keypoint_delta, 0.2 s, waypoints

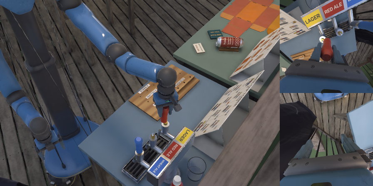R -468 1191 663, 0 100 0, 84 0 54, 94. L 75 972 724, -1 100 1, -96 0 -29, 34. Base. Camera 1341, -3 76 65, 100 4 0

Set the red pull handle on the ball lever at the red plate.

R500500500 L469489465511501499490501501 B500500500
